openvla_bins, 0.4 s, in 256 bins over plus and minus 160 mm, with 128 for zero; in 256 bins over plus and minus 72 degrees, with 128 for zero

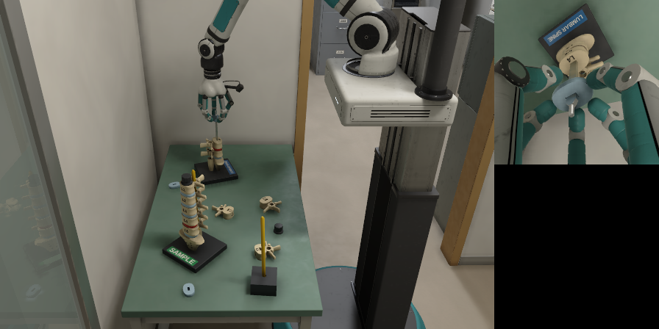R -119 -176 1651, 0 86 51, -93 19 -31, 33, tips 0 -36 146, 28 -9 147, 12 16 146, -10 15 146, -29 -10 147. Base. Camera 1679, 0 -86 -51

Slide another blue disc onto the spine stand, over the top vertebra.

128 130 129 126 126 131 54 128 128 128 128 128 128 128 128 128 128 128 128 128 128 128 128 128 128
